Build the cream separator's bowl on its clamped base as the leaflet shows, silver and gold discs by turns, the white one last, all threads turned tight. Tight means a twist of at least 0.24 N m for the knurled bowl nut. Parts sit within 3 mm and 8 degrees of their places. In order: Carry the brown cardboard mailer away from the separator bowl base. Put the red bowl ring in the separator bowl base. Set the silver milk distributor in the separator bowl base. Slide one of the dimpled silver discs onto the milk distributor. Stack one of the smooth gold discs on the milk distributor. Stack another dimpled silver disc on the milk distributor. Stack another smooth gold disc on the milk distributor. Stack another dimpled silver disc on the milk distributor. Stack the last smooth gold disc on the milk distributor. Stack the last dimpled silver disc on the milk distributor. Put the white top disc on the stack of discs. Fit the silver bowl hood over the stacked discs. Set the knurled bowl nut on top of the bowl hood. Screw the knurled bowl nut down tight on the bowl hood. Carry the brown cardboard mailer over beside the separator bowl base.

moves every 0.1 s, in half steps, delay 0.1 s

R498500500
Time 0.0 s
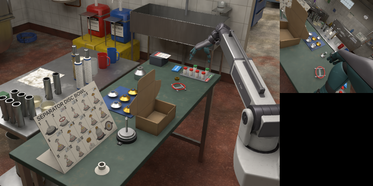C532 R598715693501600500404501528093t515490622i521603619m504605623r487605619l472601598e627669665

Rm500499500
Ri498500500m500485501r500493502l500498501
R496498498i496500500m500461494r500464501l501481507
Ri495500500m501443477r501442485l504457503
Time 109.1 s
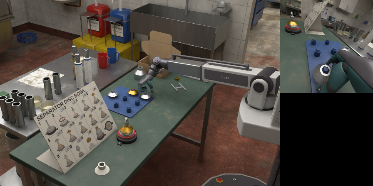C532 R514774683510593464404500472040t515505622i515585623m506536586r491531577l482532569e553724696

Rm500498496r500499496l501499496
Rm500499496r500499496
Rr500499496l501500498
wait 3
R498484498500502500500m500499499r500500498
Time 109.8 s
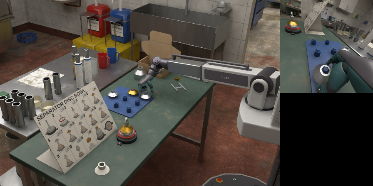C532 R514774683510593464404500472039t515505622i515584623m507534580r491529572l482531564e553724696

R499456492500504500500
R492442467500508500500
R483450433498512500500
R477464406498514500500
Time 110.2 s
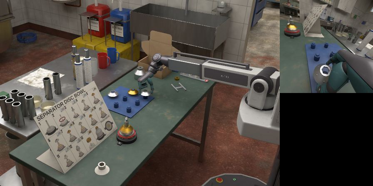C532 R513766680509593464403500476038t515505622i515584623m507533579r492530571l482531563e554717693

R473472398500516500500
R473478398500516500500
R473478396498516500500
R473476398498516500500
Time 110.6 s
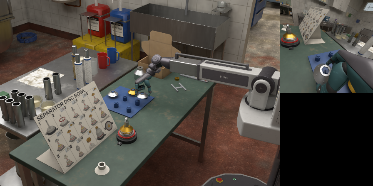C532 R507759658505593463401500487038t515505622i515584623m507533579r492530571l482531563e553712671

R473476398500516500500
R473478398500514502500
R473478396498514502500
R473476396498516500500
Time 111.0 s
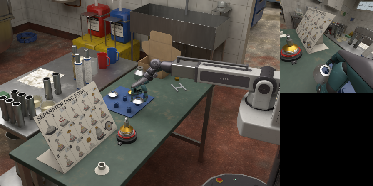C532 R502755638502593463400501497038t515505622i515584623m507533579r492530571l482531563e551707649

R475476400500516500500
R475478400500514500500
R473478398498514500500
R473478400498516500500
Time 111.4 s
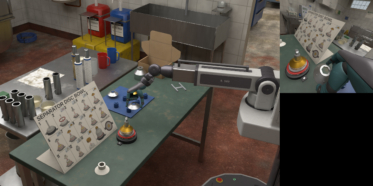C532 R495749613497593463401500510038t515505622i515584623m507533579r492530571l482531563e549703627

R473478398500516502500
R477490404500516502500
R480514416498516500500
R484534443498516500500
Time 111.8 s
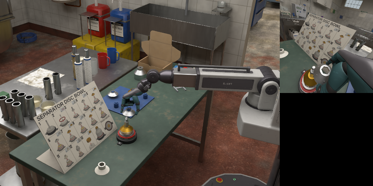C532 R489745591492593464402500522038t515505622i515584623m507533579r492530571l482531563e546700606

R492546475500512500500
R500538498
R502520504498502500500
hold
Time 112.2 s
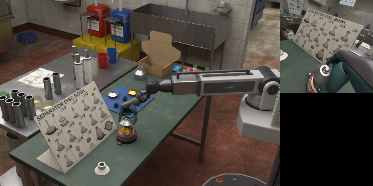C532 R487753583489593465405500530038t515505622i515584623m507533579r492530571l482531563e545707597

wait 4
R500498504
hold
hold
hold
R498500504
R496502506
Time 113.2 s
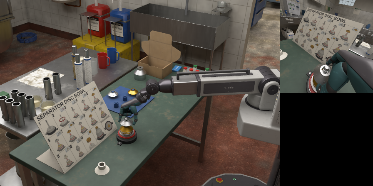C532 R487754583489593464405500530038t515505622i515584623m507533579r492530571l482531563e545707597

R498504506
R500506504
R500506502
R500508502
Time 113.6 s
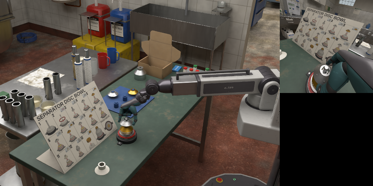C532 R487755584489593464405500530038t515505622i515584623m507533579r492530571l482531563e544708598

R500508502
R500508502
R500510502
R500514502
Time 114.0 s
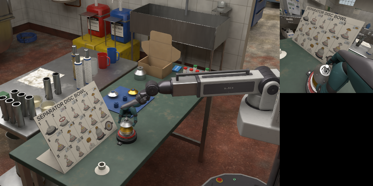C532 R487756583489593464405500530038t515505622i515584623m507533579r492530571l482531563e544709598

R498520502
R498526504
R500526504
R500520502
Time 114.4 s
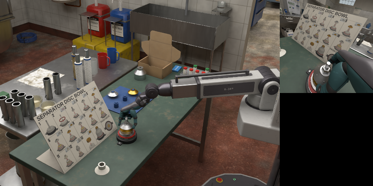C532 R486761583489593464405500530038t515505622i515584623m507533579r492530571l482531563e544713598

R500510502
hold
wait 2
Rt501503500i500498500r500500499
Rt499500500i499500500r500500499
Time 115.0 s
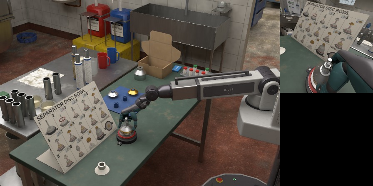C532 R487763583489593464405500530038t515505622i515584623m507533579r492530571l482531563e544715598

Rt500499500i500501500r499500500
Rr499500500
Rt500499500i501501500r500500499
Rt500498500i500501500r500500499
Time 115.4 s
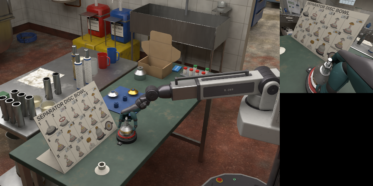C532 R487764583489593464405500530040t515504622i515586623m507533579r491530572l482531563e544715598

Rt500495500i500505499r501500500
Ri500507499m500501504r500501503l500500502
Rt500498500i500506499m500502506l500500504
Rt500501500m500502506r500501503l500500504
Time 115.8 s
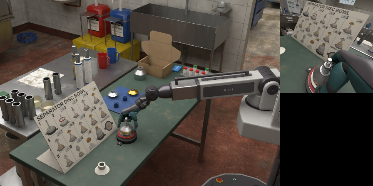C532 R487764584489593464405500530047t515500622i515590622m507533580r492530572l482531564e544715598

R499486508m500502504r500501503l500501504
R501462520r500501503
R501458546500494500500l500501502
R504478583500488500500m500500501l500501502
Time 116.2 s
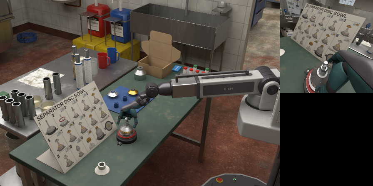C532 R487759586489593464405500530049t515501622i515593621m507536586r492531577l482532569e544712599

R505496605500486500500
R504504611500488500500
R504506611500488500500
R504506613500488500500
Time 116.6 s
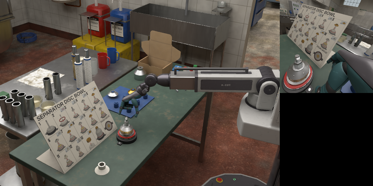C532 R488758608492593463402500520049t515501622i515593621m507536587r492532578l482532570e544710618

R504506613500488500500
R506508613500488500500
R506508611500488500500
R504506613502488500500
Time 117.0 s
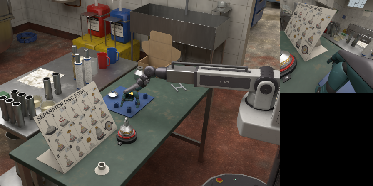C532 R490759632496593462401500511049t515501622i515593621m507536587r492532578l482532570e543712641

R504506611502488500500
R506506611500488500500
R506508613500488500500
R504508613500488500500
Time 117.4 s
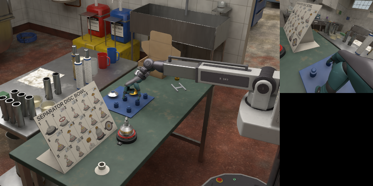C532 R492761656499593462400500502049t515501622i515593621m507536587r492532578l482532570e542713664

R504508609500488500500
R506506611502490500500
R505506605502490500500
R503506594500490498500
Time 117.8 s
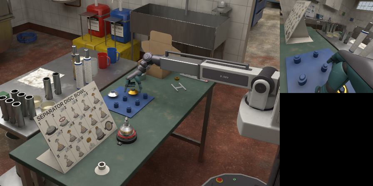C532 R493762680502593463400499493049t515501622i515593621m507536587r492532578l482532570e540714688

R502506578500492498500
R502504554500494500500
R502502530
R501500512
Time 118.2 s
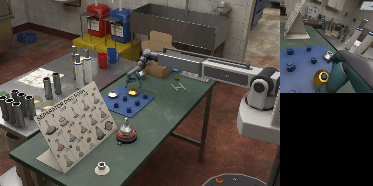C532 R494763695505593462401500487049t515501622i515593621m507536587r492532578l482532570e538716705

hold
hold
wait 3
R500500498
hold
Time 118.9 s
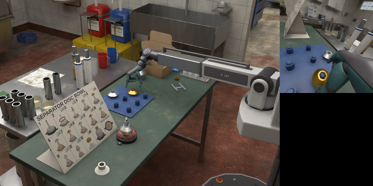C532 R494763696505593462401500487049t515501622i515593621m507536587r492532578l482532570e538716706

hold
hold
R500526500500498500500
R500548500
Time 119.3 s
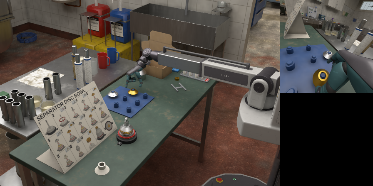C532 R494764696505593463401500487049t515501622i515593621m507536587r492532578l482532570e538716706

R500550500
R500536502
R500522502
hold
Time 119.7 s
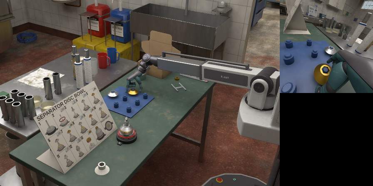C532 R494773696505593462401500486049t515501622i515593621m507536587r492532578l482532570e538724706

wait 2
Rt501503500i500497501
R500498500t501505500i500495501
Rt500504500
Rt500504500i500495501
